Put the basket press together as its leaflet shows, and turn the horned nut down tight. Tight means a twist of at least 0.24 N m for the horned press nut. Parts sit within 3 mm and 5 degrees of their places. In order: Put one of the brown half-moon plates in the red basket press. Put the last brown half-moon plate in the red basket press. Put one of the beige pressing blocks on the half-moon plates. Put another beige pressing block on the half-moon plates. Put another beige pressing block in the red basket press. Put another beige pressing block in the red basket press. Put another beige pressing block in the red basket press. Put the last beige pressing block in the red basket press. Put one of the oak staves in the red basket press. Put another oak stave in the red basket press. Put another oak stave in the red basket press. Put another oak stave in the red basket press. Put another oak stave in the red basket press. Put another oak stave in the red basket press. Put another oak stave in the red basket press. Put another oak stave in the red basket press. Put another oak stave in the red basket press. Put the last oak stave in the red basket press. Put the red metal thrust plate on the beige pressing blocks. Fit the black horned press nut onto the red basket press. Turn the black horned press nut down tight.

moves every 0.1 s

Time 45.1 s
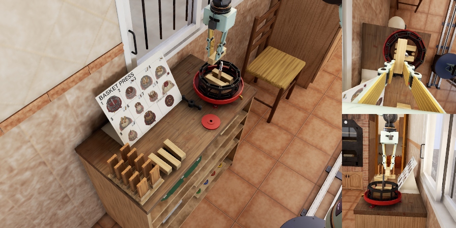C551 R551734531500600498577499436029e618597448

R501556501
R499544498
R499529498
R500514498
hold
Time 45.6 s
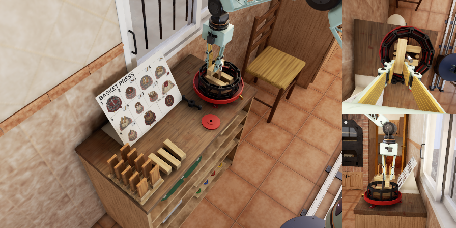C551 R551751531500600499576500435029e614605453

hold
hold
R499507500501500500500
R499513500
R500518500
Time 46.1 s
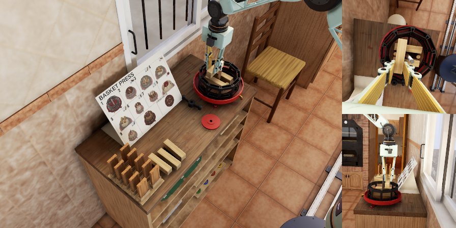C551 R551755531500600500576500435029e614605454

R500517500
R500513500
R500510500
hold
R500501500
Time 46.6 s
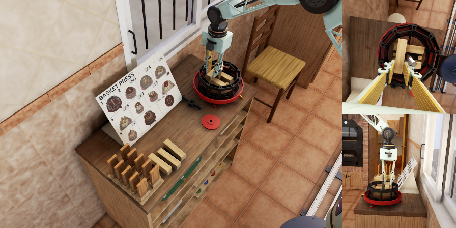C551 R551760531500600500576500435029e612608455

hold
R500500500500500499500
R500500500
hold
R500500500500500500510
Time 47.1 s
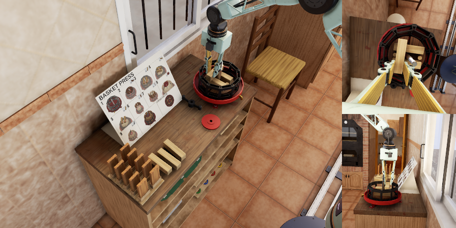C551 R551760531501600500576500435029e612609455

R500500500500500500507
hold
hold
R500499500
R500492500
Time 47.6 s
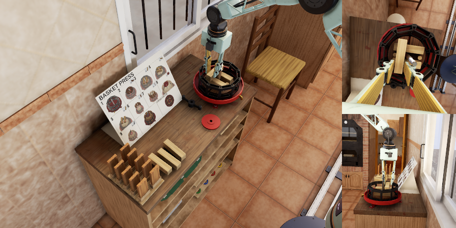C551 R551760531501600500576500435036e612609455

R500484499
R496483492
R491489483
R484496468
R479498456500501500503
